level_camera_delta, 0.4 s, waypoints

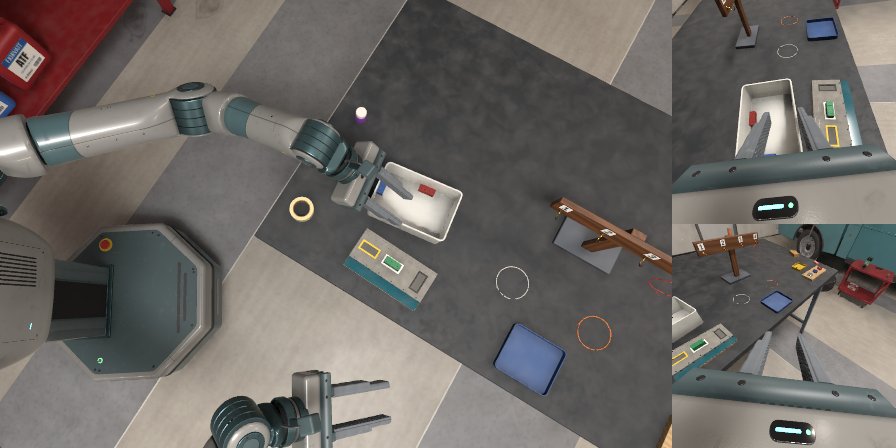R 71 790 -167, 82 57 2, 3 0 -100, 46. L 129 889 204, 66 69 -29, -41 0 -91, 50. Camera 978, -1 98 19, 100 1 0

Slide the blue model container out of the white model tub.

R500500500 L489499556516500537504
